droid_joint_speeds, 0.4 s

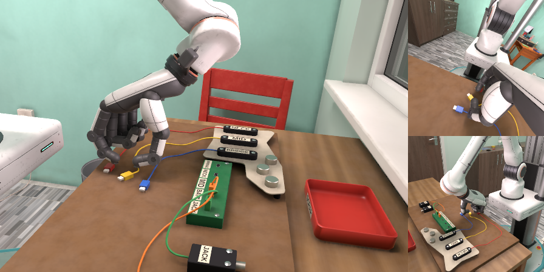R joints -10 23 111 -150 -105 53, 411 10 799, -2 -25 -97, -100 6 1, 11, tips 24 43 155, 25 90 156, 9 61 105, -14 57 94, -30 55 84. Torso joints 397. Base. Camera 621 -515 1106, -12 91 -40, 99 15 6

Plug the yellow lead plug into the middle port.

[-0.22, 0.04, -0.12, 0.01, -0.29, 0.47, 0.92, 0.000, 0.000, 0.000, 0.000, 0.000, 0.000, 0.000, 0.000, 0.000, 0.000, 0.000, 0.000, 0.000, 0.000, 0.000, 0.000, 0.000, 0.000, 0.000]
